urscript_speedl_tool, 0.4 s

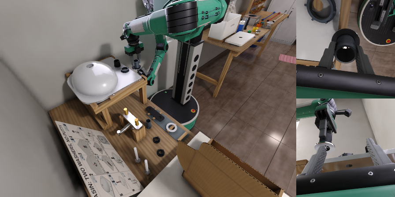R -93 568 915, -32 -90 -30, -68 -1 74, 80. L -101 462 807, 0 100 0, 76 0 64, 39. Base. Camera 751, -3 70 71, 100 5 0

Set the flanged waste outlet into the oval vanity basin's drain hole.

speedl(in_tool([0.000, 0.001, 0.000, 0.00, 0.00, 0.00]), a=5) # right
rq_move(70) # right
speedl(in_tool([0.151, 0.155, 0.003, 0.00, 0.00, 0.02]), a=5) # left
rq_move(185) # left
set_base([0.000, 0.000, 0.000])
